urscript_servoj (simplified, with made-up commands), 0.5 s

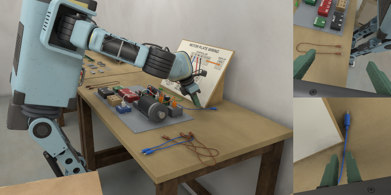R joints 83 47 -88 91 -131 64 66, 578 -301 32, 42 -9 -90, -19 -98 1, 15. L joints -26 55 62 130 124 -103 116, 212 380 251, 0 -70 -71, -100 -1 1, 99. Torso joints 479. Base. Camera -190 -1262 518, 43 83 -35, 89 -46 0
right: servoj([1.4546, 0.8194, -1.5338, 1.5926, -2.2782, 1.1120, 1.1447])
right: rq_move(220)
left: servoj([-0.4488, 0.9675, 1.0900, 2.2678, 2.1639, -1.7895, 2.0225])
left: rq_move(25)
set_torso([0.479])
set_base([0.000, 0.000, 0.0000])

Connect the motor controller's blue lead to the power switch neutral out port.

right: servoj([1.4649, 0.7511, -1.5112, 1.4324, -2.0865, 1.1632, 1.0275])
